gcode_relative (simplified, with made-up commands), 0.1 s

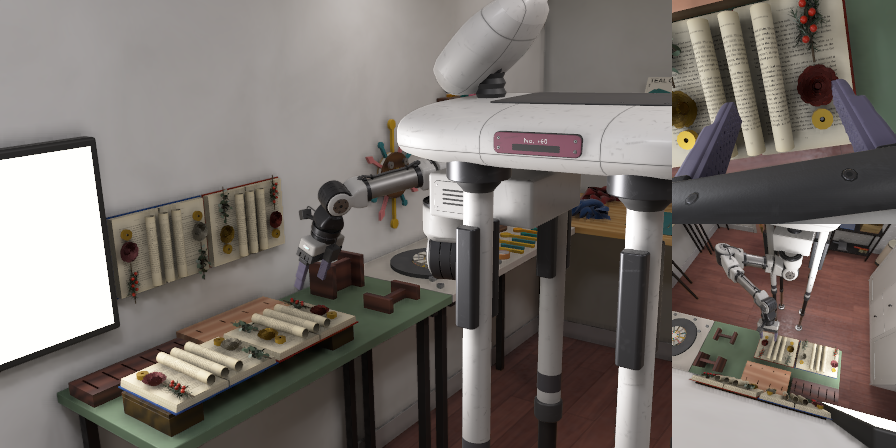R 663 -27 175, 39 2 -92, 3 -100 -1, 74. Base. Camera -456 1153 723, 64 -73 -25, -76 -65 -5

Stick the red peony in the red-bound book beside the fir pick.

G91 G1 X-3.7 Y17.2 Z19.5 A0.2 B-1.6 C1.2 S106.8
